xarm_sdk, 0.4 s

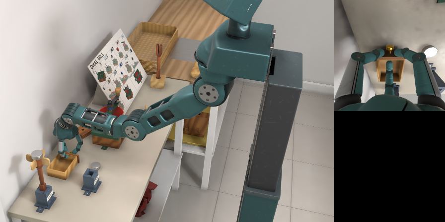R 648 -105 46, 0 0 -100, -85 53 0, 29, tips 0 -23 152, 20 11 153, -20 11 153. Base. Camera -33 1108 1229, 18 -79 -58, -97 -25 4
arm.set_servo_cartesian([648.2, -104.5, 46.0, 179.9, -0.2, -122.1])
arm.set_gripper_position(166)
arm.move_thumb(0.0, -22.9, 152.4)
arm.move_index(19.6, 11.3, 152.6)
arm.move_middle(-19.6, 11.3, 152.7)
base.move(0.0, 0.0, 0.0)

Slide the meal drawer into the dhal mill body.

arm.set_servo_cartesian([647.8, -104.2, 39.1, 179.9, -0.2, -122.1])
arm.set_gripper_position(169)
arm.move_thumb(0.0, -23.2, 152.4)
arm.move_index(20.1, 11.9, 152.5)
arm.move_middle(-19.5, 11.1, 152.6)
